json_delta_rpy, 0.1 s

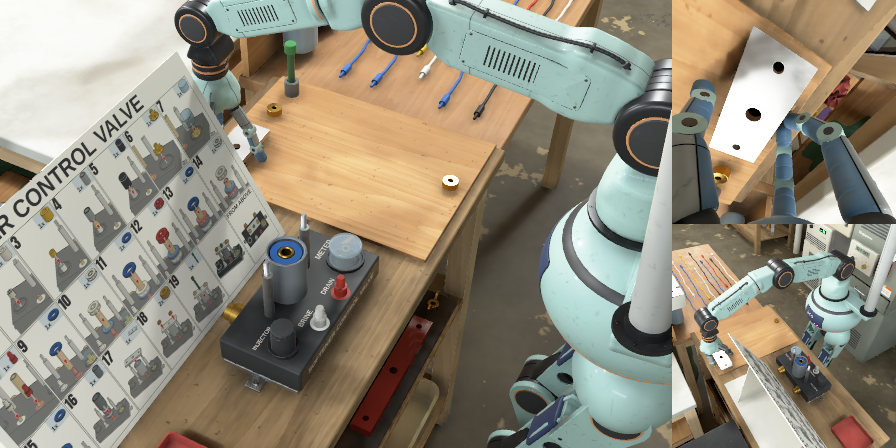R 688 22 26, 0 0 -100, 100 -1 0, 53, tips 0 -86 145, 8 4 147, -7 4 147. Base. Camera -49 1047 1067, 31 -63 -71, -89 -45 1

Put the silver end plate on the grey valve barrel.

{"arm": {"grip": 0.36}}
